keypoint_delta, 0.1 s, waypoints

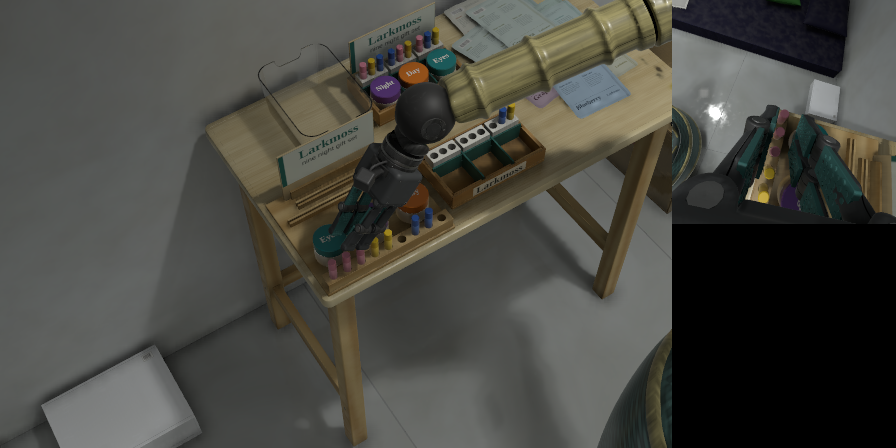R -52 1206 843, -49 82 -30, -51 1 86, 23. Camera 1324, -5 81 58, 100 6 0

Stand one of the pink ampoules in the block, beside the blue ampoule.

R500514501500500499501500499
